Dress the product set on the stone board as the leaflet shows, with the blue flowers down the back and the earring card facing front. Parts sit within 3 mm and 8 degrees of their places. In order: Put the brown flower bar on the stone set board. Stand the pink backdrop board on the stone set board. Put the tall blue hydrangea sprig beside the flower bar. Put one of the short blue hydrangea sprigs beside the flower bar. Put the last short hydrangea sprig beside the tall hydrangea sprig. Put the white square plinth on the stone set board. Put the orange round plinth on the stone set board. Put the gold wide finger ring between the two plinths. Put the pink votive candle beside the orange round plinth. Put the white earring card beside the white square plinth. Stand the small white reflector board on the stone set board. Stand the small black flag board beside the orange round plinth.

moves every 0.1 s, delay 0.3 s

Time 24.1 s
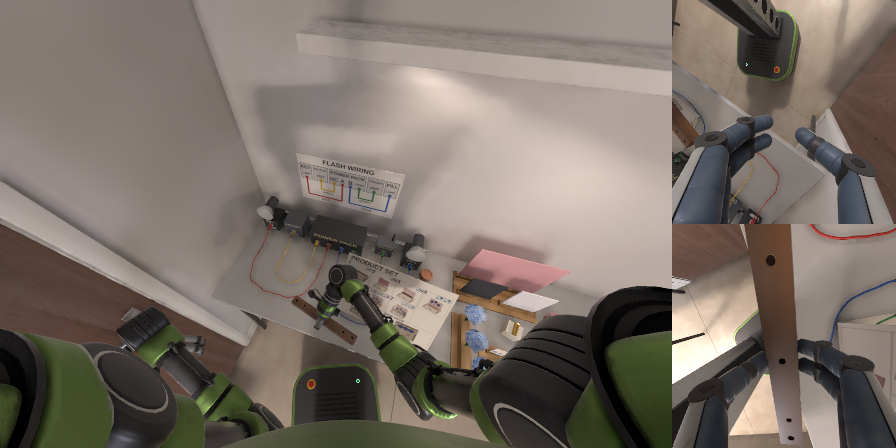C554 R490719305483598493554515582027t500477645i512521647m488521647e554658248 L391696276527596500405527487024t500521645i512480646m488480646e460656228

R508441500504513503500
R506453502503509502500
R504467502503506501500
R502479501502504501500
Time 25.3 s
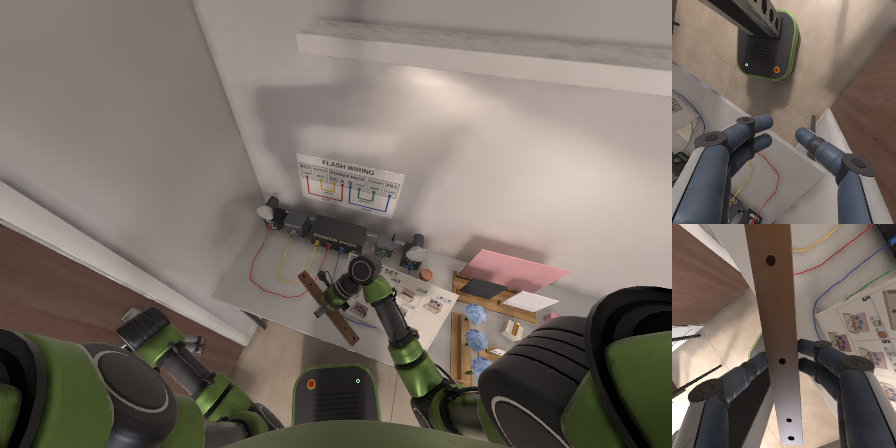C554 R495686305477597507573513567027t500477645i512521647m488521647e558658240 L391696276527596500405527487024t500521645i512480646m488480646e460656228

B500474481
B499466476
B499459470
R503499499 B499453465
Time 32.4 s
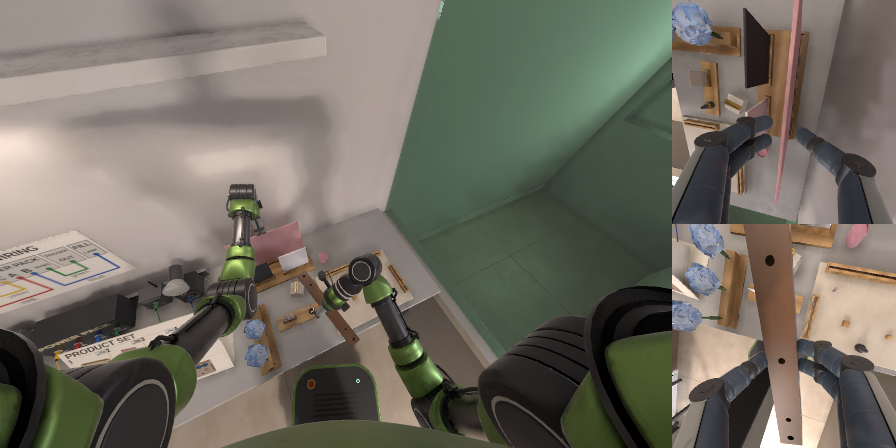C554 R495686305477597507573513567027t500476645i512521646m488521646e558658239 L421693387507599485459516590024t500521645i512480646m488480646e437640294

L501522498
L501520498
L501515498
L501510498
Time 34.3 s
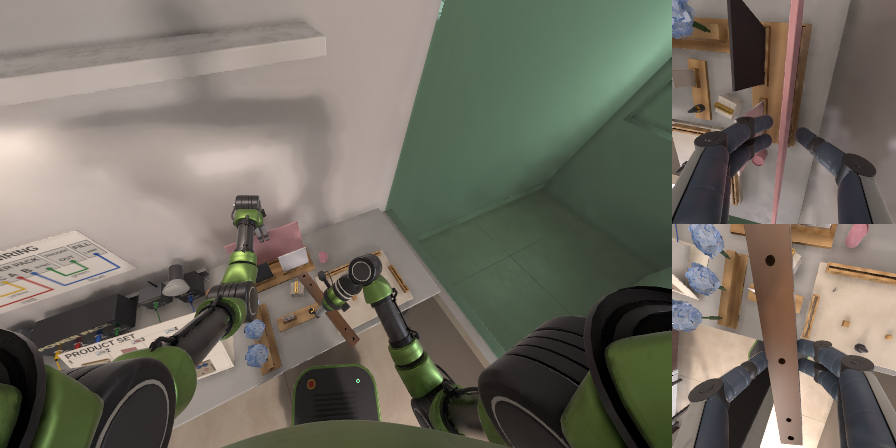C554 R495686305477597507573513567027t500476645i512521646m488521646e558658239 L422703386507599486459515590024t500521645i512480646m488480646e437641292

L501499499
Lt500495500i500505500m500505500
Lt500495500i500505500m500505500
Lt500495500i500505500m500505500
Lt500495500i500505500m500505500
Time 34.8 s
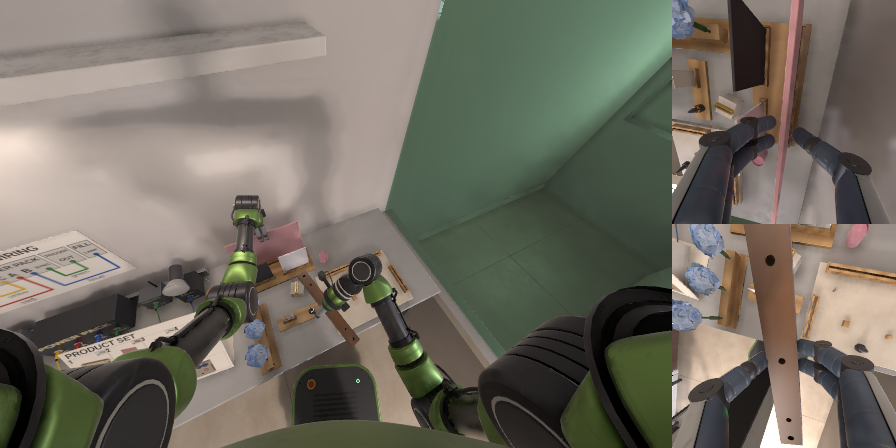C554 R495686305477597507573513567027t500476645i512521646m488521646e558658239 L422704386507599486459515590015t500517645i512484646m488484646e438641292

Lt500495500i500505500m500505500
Lt500495500i500505500m500505500
Lt500499500i500501500m500501500
Lt500489494i500508496m500508496
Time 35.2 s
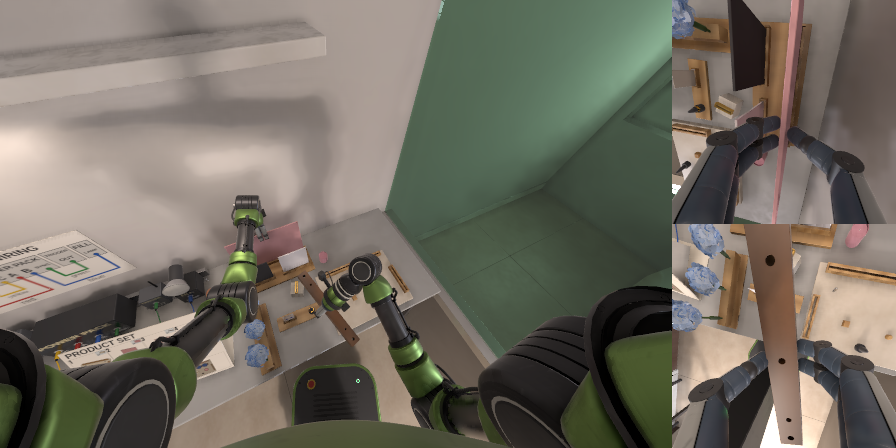C554 R495686305477597507573513567027t500476645i512521646m488521646e558658239 L422703386507599486459515590004t500511645i512490647m488490647e438641293

Lt500479487i500516491m500516491
Lt500473482i500522488m500522488
R503501498500501500500 L500496499t500475484
R506504497499502500500 L500493499
R512509494499503500500 L501487499t500476485
R517513492499505500500 L502481499
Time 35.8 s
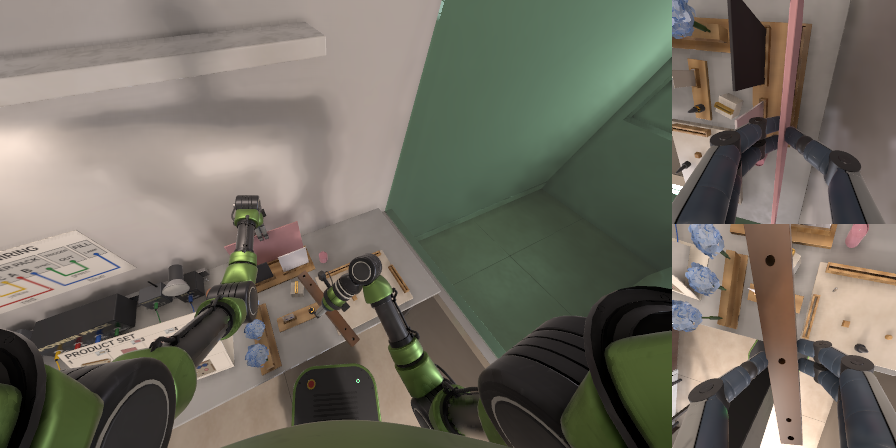C554 R495686305477597507573513567027t500476645i512521646m488521646e558658239 L422703386507599486459516590000t500507644i512492646m488492646e438641292

R520515489499506500500 L507473500
R521515489499506500500 L514466500500499501500
R518512490499505500500 L525460502499499502500
R514508492 L535456503498499502500
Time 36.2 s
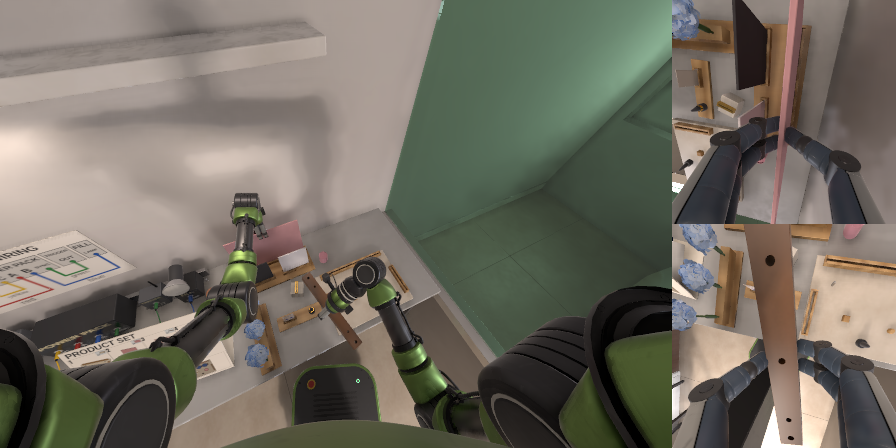C554 R499690303477597506576514564027t500476645i512521646m488521646e560657234 L422699386507599486459516590000t500507644i512492646m488492646e438641292

R508504495500502500500 L544453504498499503500
L551452505498499503500
L556452504
L558452503499500503500
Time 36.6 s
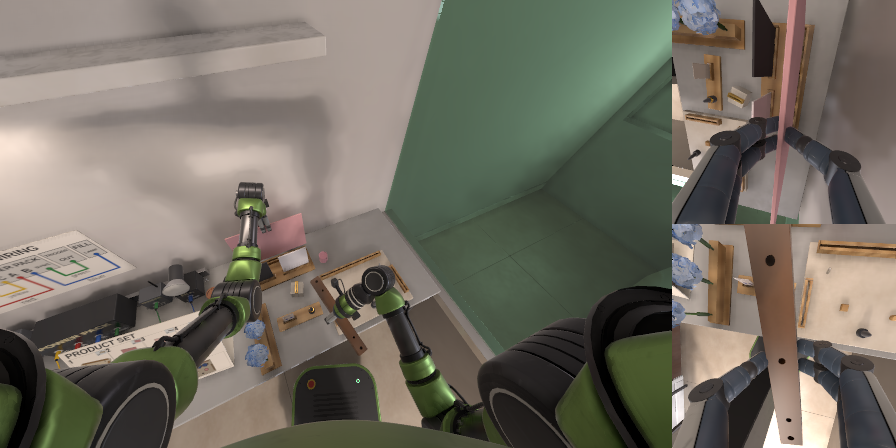C554 R503693301477597507579514560027t500476645i512521646m488521646e562657229 L431686388505599485458515589000t500507644i512492646m488492646e441640295

L560454500
L562458498500500502500
L565464496501500502500
L567472494
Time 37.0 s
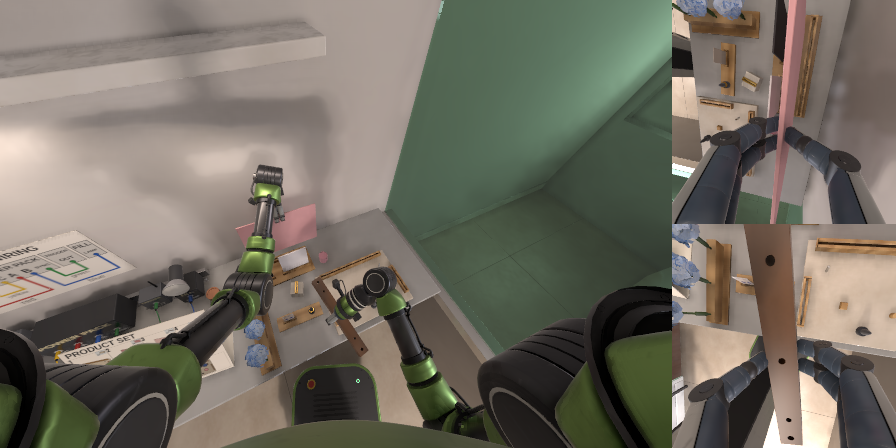C554 R504693301478597507579514560027t500476645i512521646m488521646e562656228 L448672389502599484457515589000t500507644i512492646m488492646e449637298

L569483492
L569493490501499500500
L568507487
L566518486501500499500
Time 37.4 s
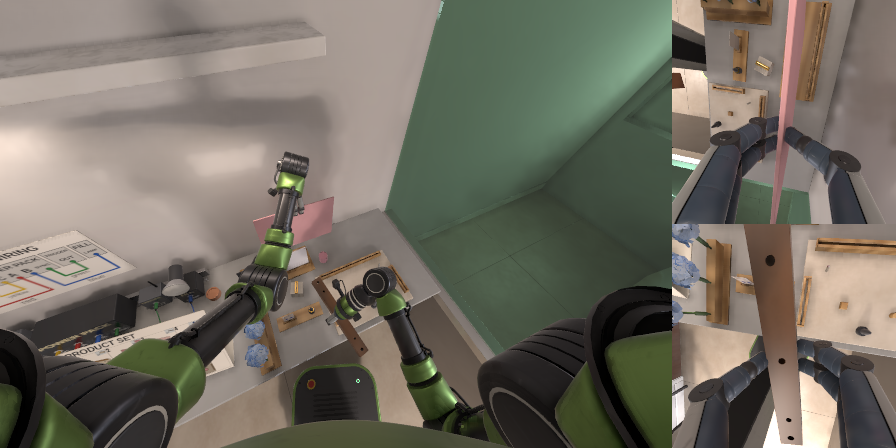C554 R504693301478597507579514560027t500476645i512521646m488521646e562656228 L468662388500599485456513589000t500507644i512492646m488492646e459634301

L563530485
L559538485501500498500
L555544484501500498500t500477486i500522488m500522488
L551547485501501498500
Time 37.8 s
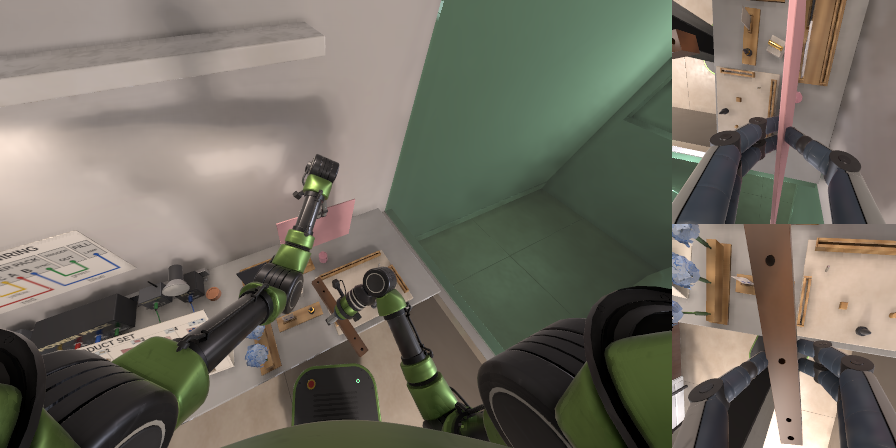C554 R504693301478597507579514560027t500476645i512521646m488521646e562656228 L489666384500599486456513589000t500507644i512492646m488492646e467633299

L547547485501501497500
L543544486502502497500
L537537487502502497500
L531529489502502497500
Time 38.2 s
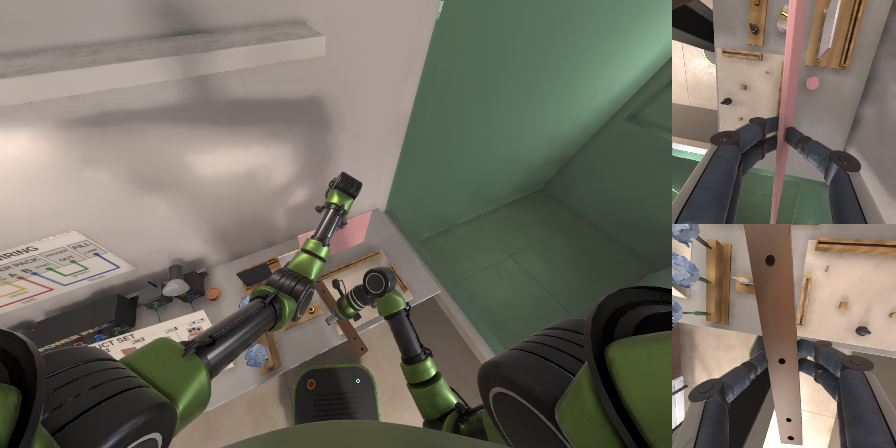C554 R504693301478597507579514560027t500476645i512521646m488521646e561656228 L506681380502599486457513589000t500507644i512492646m488492646e473634295

L524520492
L517513495
L510507497
L504503498501500499500
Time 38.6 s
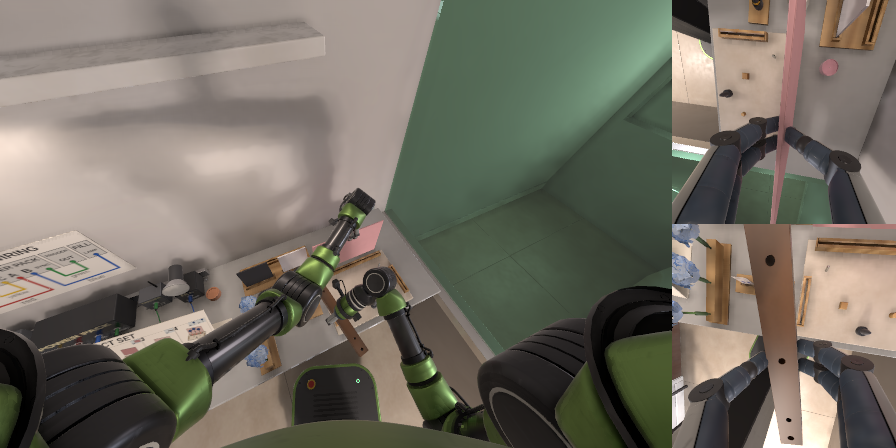C554 R504693301478597507579514560027t500476645i512521646m488521646e561656228 L517691377504599488459513590000t500507644i512492646m488492646e477634293

hold
hold
hold
hold
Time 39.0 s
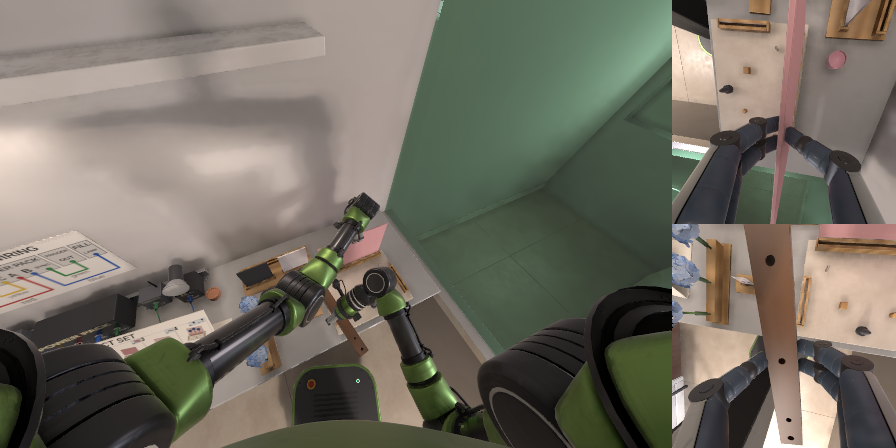C554 R504693301477597507579514560027t500476645i512521646m488521646e561656228 L519693376505599488459513590000t500507644i512492646m488492646e478633293

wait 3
R498499498 L498499499
hold
hold
R498499499
hold
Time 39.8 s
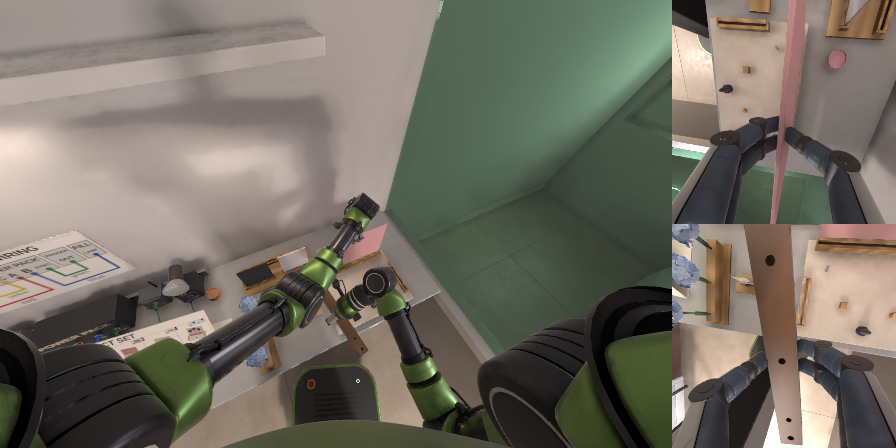C554 R503693301478597507579514560027t500476645i512521646m488521646e561656228 L519693376505599489459512590000t500507644i512492646m488492646e478634293

hold
L500499499499500501500
L503499500497500502500
L504500501496500502500
L503502500496500502500
L501505499
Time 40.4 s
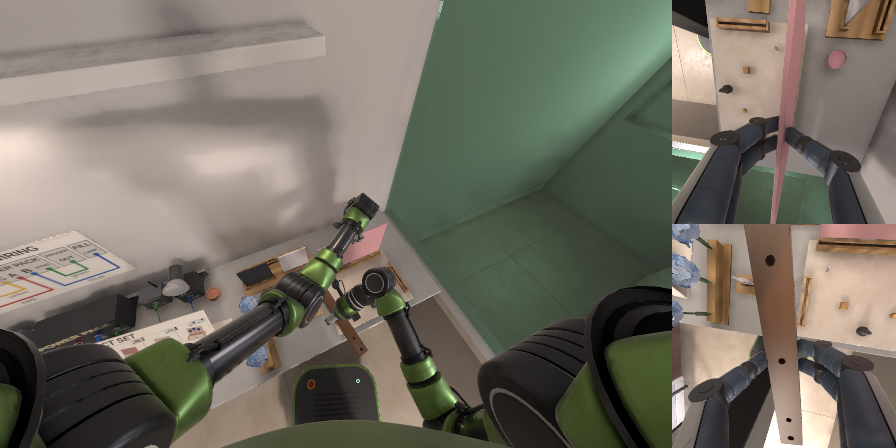C554 R503693301478597507579514560027t500476645i512521646m488521646e562657229 L519693376505599488459513590000t500507644i512492646m488492646e479633294

L500506499
L500506499t500477487i500523488
L500505499501500499500
L502504500
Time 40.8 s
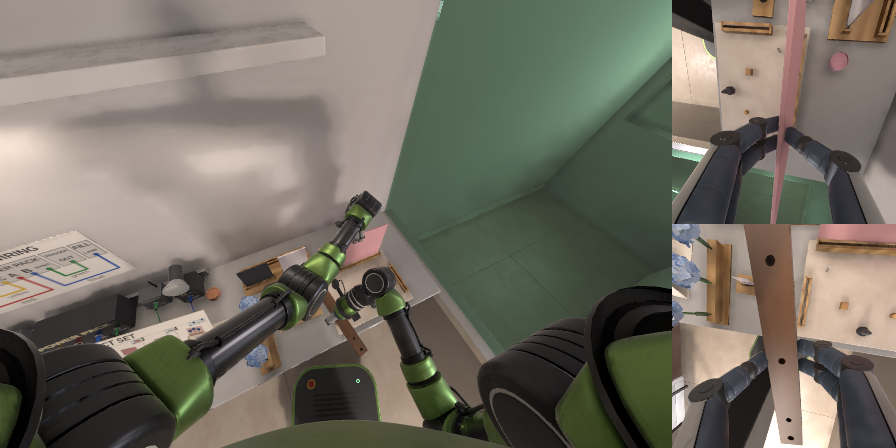C554 R503693301477597507579514560027t500476645i512521646m488521646e561657228 L520694377503599484459515590000t500507644i512492646m488492646e480630296

L503503501501500498500
L503502500501500497500
L500502499501500497500
L497503498502500497500
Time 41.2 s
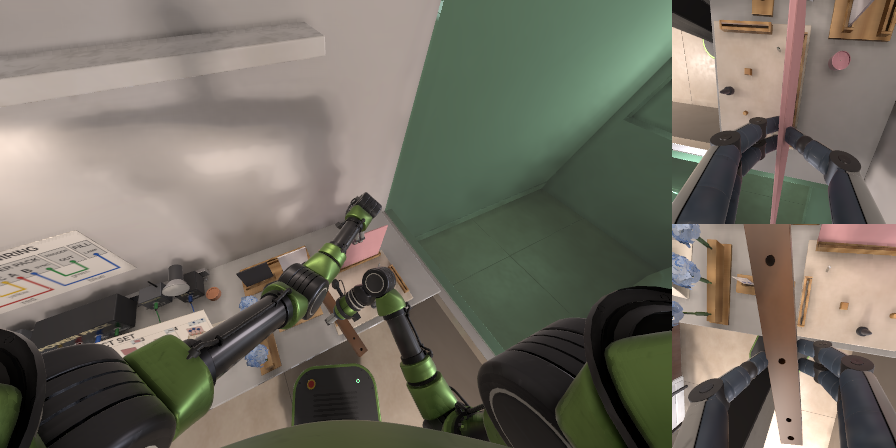C554 R503693301478597507579514560027t500476645i512521646m488521646e562657229 L521696377503599485459515590000t500507644i512492646m488492646e481629296

L495504497
L494505497501500498500
L495505497501500498500
L497506498
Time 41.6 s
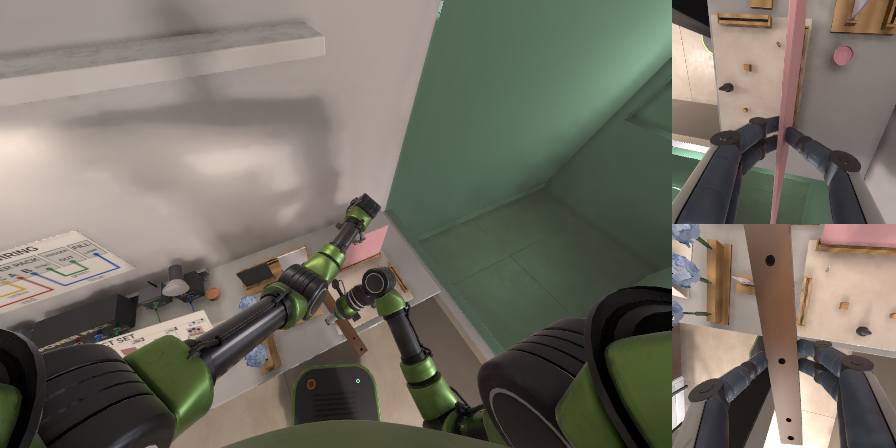C554 R503693301477597507579514560027t500476645i512521646m488521646e561657228 L521697377506599486459515590000t500507644i512492646m488492646e479631295

L498507498
L498507499
L498507499
L498506499
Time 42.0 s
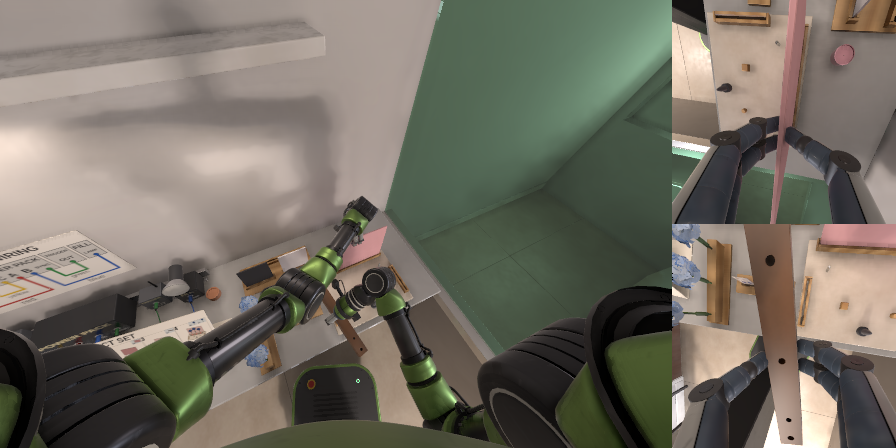C554 R503693301478597507579514560027t500476645i512521646m488521646e562657229 L520699377508599487460515590000t500507644i512492646m488492646e478632294

hold
hold
hold
L499499499
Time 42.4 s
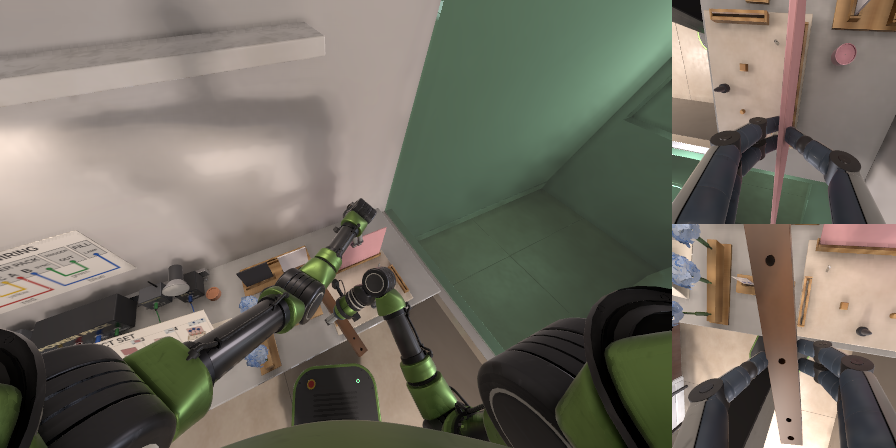C554 R503693301477597507579514560027t500476645i512521646m488521646e561657229 L520701377508599487460515590000t500507644i512492646m488492646e478632295

Lt500478487i500523487m500523487
hold
hold
Lt500481490i500519490m500519490
Lt500492496i500508496m500508496
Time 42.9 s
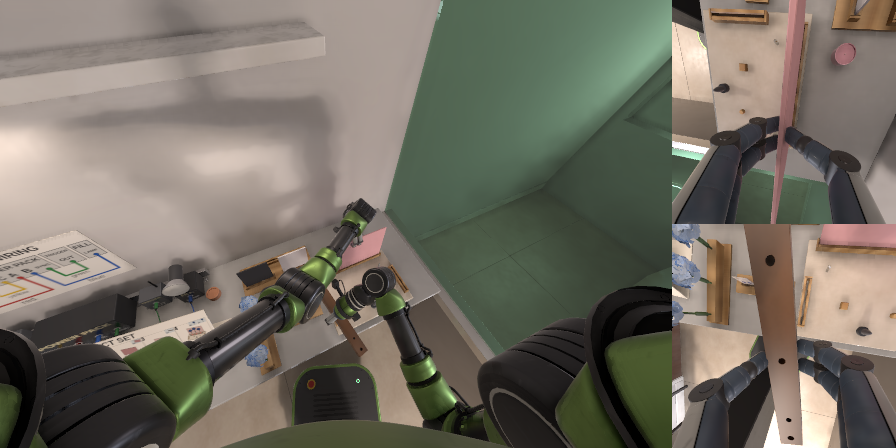C554 R503693301478597507579514560027t500476645i512521646m488521646e561657229 L520701377508599487460515590000t500508644i512492646m488492646e478632295

Lt500501500i500499500m500499500
Lt500502500i500498500m500498500
Lt500502500i500497500m500497500
Lt500503500i500497500m500497500
Lt500506500i500495500m500495500
hold
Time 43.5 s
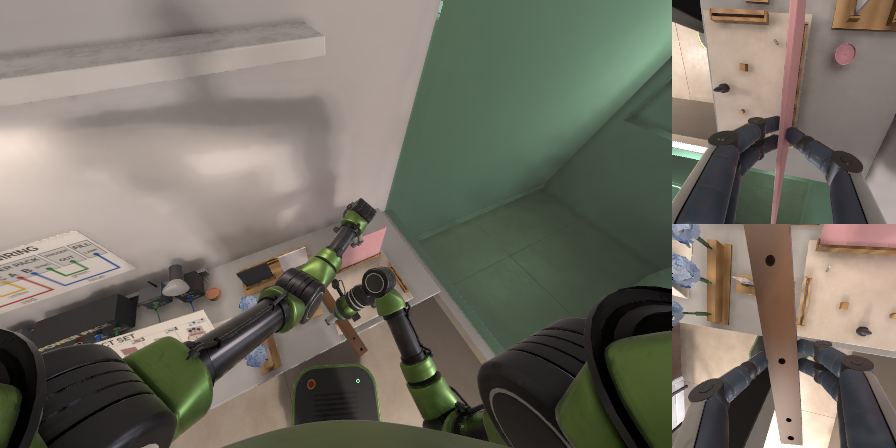C554 R503693301478597507579514560027t500476645i512521646m488521646e561657229 L520701377508599487460515590004t500510644i512489646m488489646e478632295

Lt500504501i500496500
Lt500502501m500498500
Lt500502501
R500501501500502500500 L499498499
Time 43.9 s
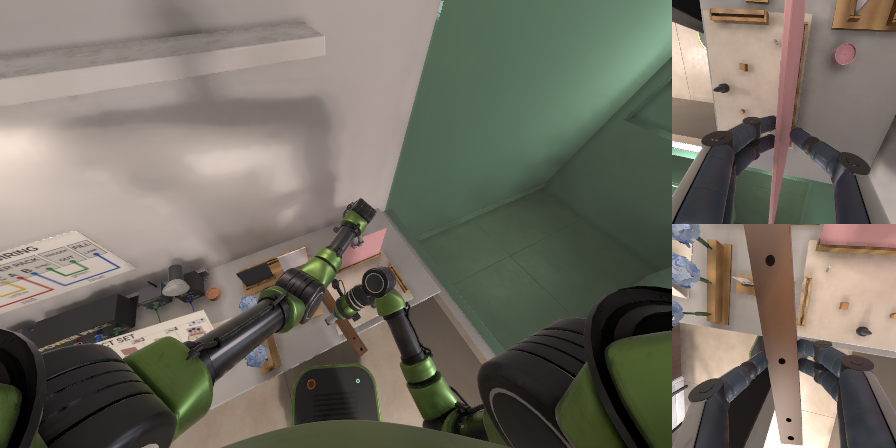C554 R503693301478597507579514560027t500476645i512521646m488521646e562657229 L520701377508599487460515590014t500516645i512485646m488485646e478632295

R500503503500504500500 L499496498
R502507508499509500500 L499491498
R503510513499513499500 L499485498
R504514519498518499500 L497477499
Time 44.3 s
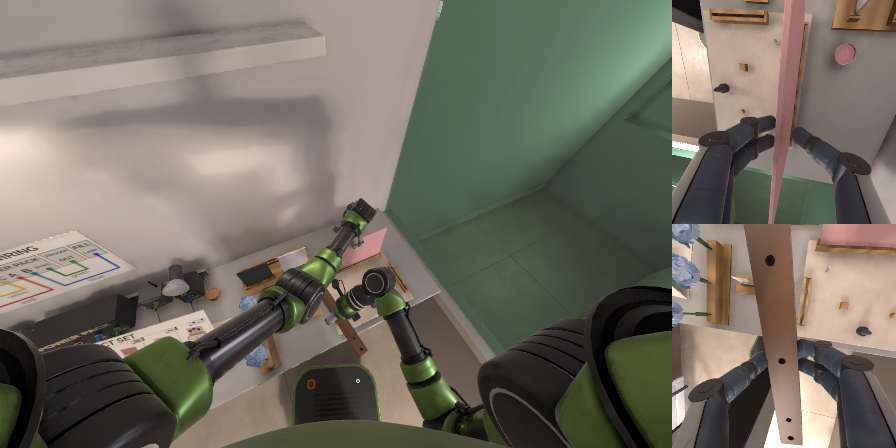C554 R503694301478597507580514559027t500476645i512521646m488521646e561657228 L520701377508599487460515590017t500517645i512483646m488484646e478632295

R505517524498521498500 L495471500500501500500
R506519527498524498500 L492468501
R507520528498525498500 L490469501501501501500
R507520528498525499500 L489474501501501500500
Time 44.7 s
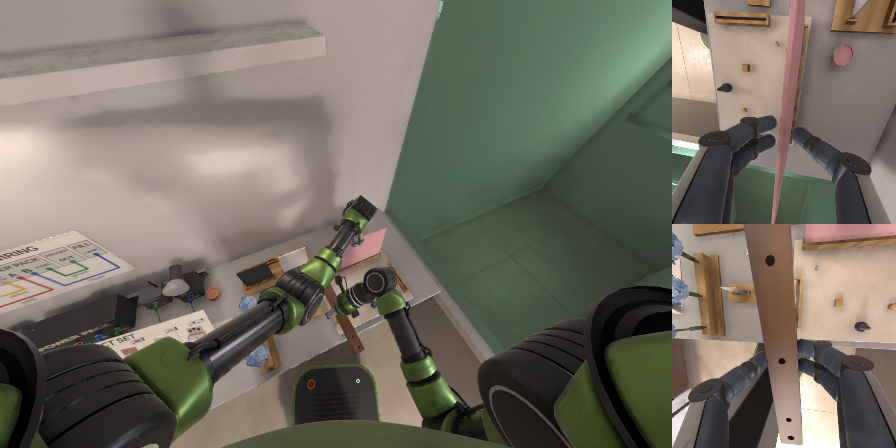C554 R504698306480598508588515545027t500476645i512521646m488521646e561657229 L519696377508599487460515590017t500518645i512483646m488484646e477633294

R507520528498525499500 L489480501
R508520528498525499500 L491487500501501500500
R508520528497525499500
R509521528497525499500
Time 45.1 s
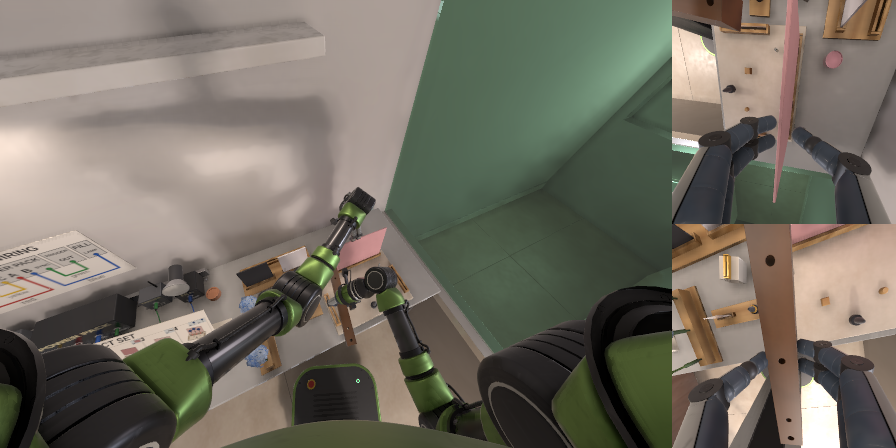C554 R507704315484598510597514520027t500476645i512521646m488521646e559657231 L516687378508599488461514591017t500518645i512483646m488484646e476634293

R509521528498526499500
R510521529498526499500
R510521528498526499500
R510521528498525499500
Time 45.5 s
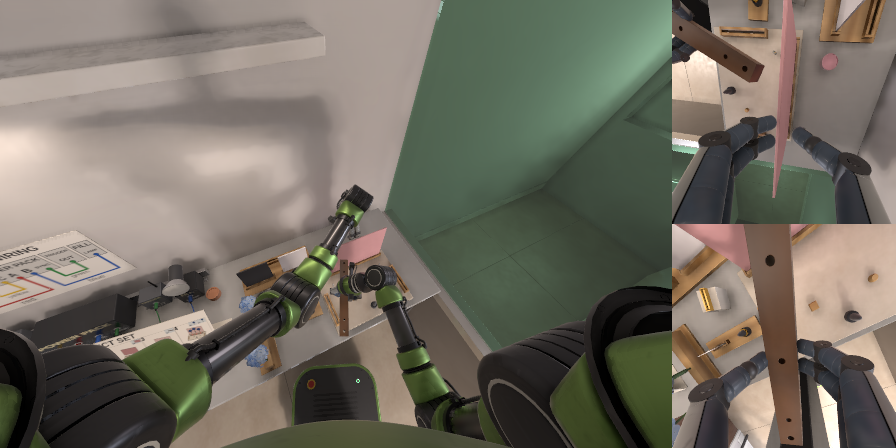C554 R510711325488599510599513492027t500476645i512521646m488521646e558658234 L515686378507599488461514591017t500518645i512483646m488484646e475635293

R510521528498525500500
R511522529498525500500
R512522529498525500500
R513522529499526500500
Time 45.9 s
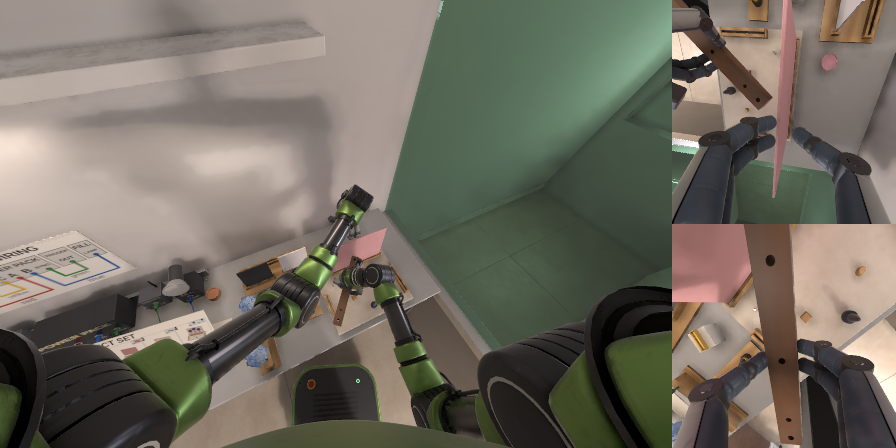C554 R514719335492599510592512462027t500476645i512521646m488521646e557658238 L515686378507599488461514591017t500518645i512483646m488484646e475635293

R514522528499526500500
R514522528499526500500
R515523528499525501500
R515523529499525501500
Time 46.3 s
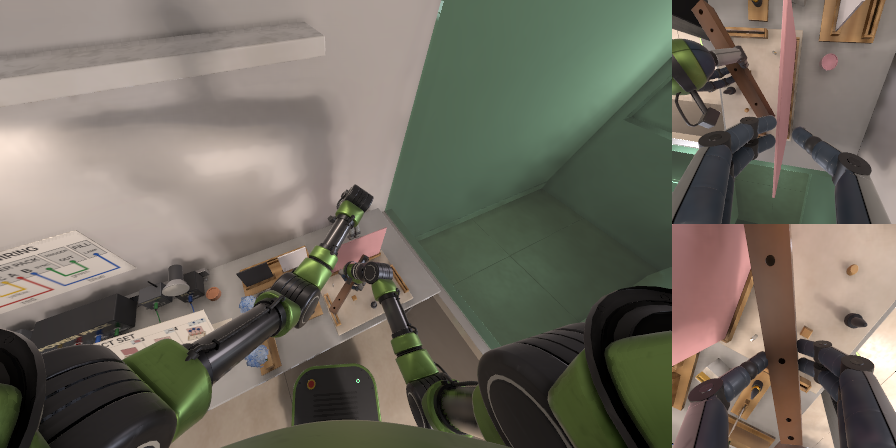C554 R517726343494599510580511441027t500476645i512521646m488521646e555658244 L515686378507599488461514591017t500518645i512483646m488484646e475635293

R516523529499525502500
R516521527500523502500
R515519524500521502500
R512515518500517501500
